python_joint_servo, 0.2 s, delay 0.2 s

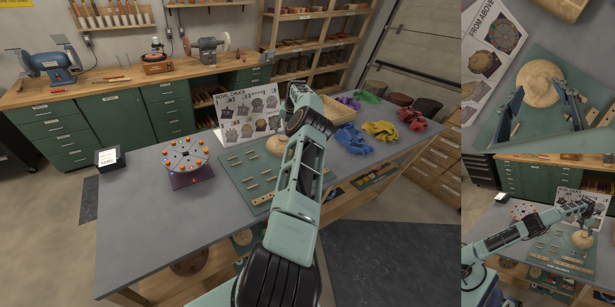R joints 50 72 28 34 -30 63 9, 605 -514 121, 20 -17 -97, -67 -74 0, 72. Torso joints 455. Base. Camera -5 99 716, 66 -31 -68, -43 -90 0
arm.servo_j([0.867, 1.255, 0.495, 0.586, -0.516, 1.105, 0.151])
arm.gripper.move(0.072)
torso.move(0.455)
base.move(0.000, 0.000, 0.000)

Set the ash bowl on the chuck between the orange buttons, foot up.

arm.servo_j([0.875, 1.259, 0.483, 0.644, -0.519, 1.046, 0.169])
